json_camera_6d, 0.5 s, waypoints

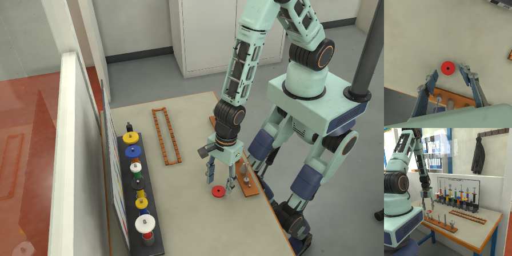R 90 181 1141, -6 80 60, -74 -43 51, 63. Base. Camera 946, -4 -74 -67
{"arm": {"position": [0.090, 0.181, 1.141], "rotation": [-0.666, 0.415, -0.621, -0.744, -0.431, 0.510], "gripper": 0.063}, "base": [0.000, 0.000, 0.000]}

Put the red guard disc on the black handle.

{"arm": {"position": [0.090, 0.194, 1.153], "rotation": [-0.659, 0.412, -0.629, -0.750, -0.424, 0.508], "gripper": 0.057}, "base": [0.000, 0.000, 0.000]}
